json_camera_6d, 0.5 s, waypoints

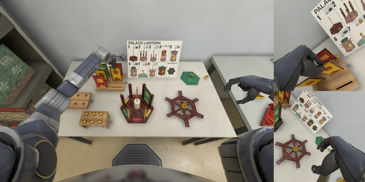R 430 18 482, -1 54 84, -26 -82 52, 52, tips 15 13 124, 24 80 125, 7 80 125, -10 41 66, -21 39 59. L -160 -170 776, -1 53 85, -2 85 -53, 0, tips 15 -40 124, 17 -54 126, 6 -44 70, -9 -40 63, -21 -39 57. Base. Head 0 57. Camera 749, 0 -54 -84
{"right": {"position": [0.430, 0.018, 0.482], "rotation": [-0.966, 0.213, -0.145, -0.258, -0.817, 0.515], "gripper": 0.052, "thumb": [0.015, 0.013, 0.124], "index": [0.024, 0.080, 0.125], "middle": [0.007, 0.080, 0.125], "ring": [-0.010, 0.041, 0.066], "little": [-0.021, 0.039, 0.059]}, "left": {"position": [-0.160, -0.170, 0.776], "rotation": [1.000, 0.024, -0.008, -0.025, 0.845, -0.533], "gripper": 0.000, "thumb": [0.015, -0.040, 0.124], "index": [0.017, -0.054, 0.126], "middle": [0.006, -0.044, 0.070], "ring": [-0.009, -0.040, 0.063], "little": [-0.021, -0.039, 0.057]}, "base": [0.000, 0.000, 0.000], "head": [0.001, 1.001]}

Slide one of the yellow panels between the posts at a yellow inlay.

{"right": {"position": [0.430, 0.018, 0.481], "rotation": [-0.966, 0.213, -0.145, -0.258, -0.818, 0.515], "gripper": 0.052, "thumb": [0.015, 0.013, 0.124], "index": [0.024, 0.080, 0.125], "middle": [0.007, 0.080, 0.125], "ring": [-0.010, 0.041, 0.066], "little": [-0.022, 0.039, 0.059]}, "left": {"position": [-0.137, -0.205, 0.696], "rotation": [0.944, 0.280, -0.177, -0.331, 0.800, -0.500], "gripper": 0.000, "thumb": [0.016, -0.048, 0.122], "index": [0.018, -0.044, 0.123], "middle": [0.006, -0.044, 0.066], "ring": [-0.009, -0.040, 0.058], "little": [-0.021, -0.040, 0.054]}, "base": [0.000, 0.000, 0.000], "head": [0.003, 0.998]}
